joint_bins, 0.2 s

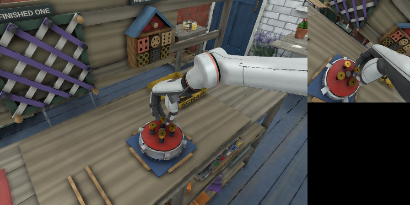R joints -1 -5 114 -9 40 -11, 600 30 132, 0 1 -100, 100 1 0, 15, tips 21 47 176, 34 84 178, 8 82 177, -15 61 80, -31 60 72. Torso joints 403. Base. Camera 238 390 614, 59 -51 -63, -63 -77 3

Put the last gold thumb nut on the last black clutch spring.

116 128 128 77 135 205 1 128 128 128 128 128 128 128 128 128 128 128 128 128 128 128 128 128 128 128
